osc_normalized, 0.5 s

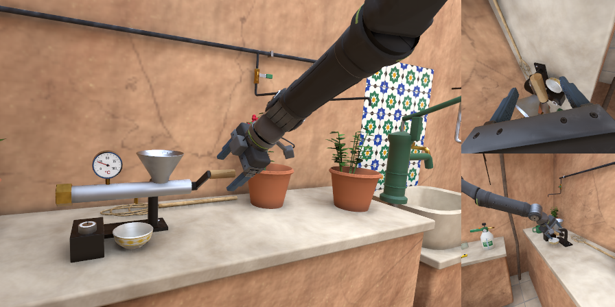R 107 794 1010, -26 68 -69, 0 -71 -70, 85. Camera -184 179 1146, 43 89 -13, 90 -43 5

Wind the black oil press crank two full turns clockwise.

[0.152, -0.401, 0.411, 0.000, -0.004, 0.001, -1.00]
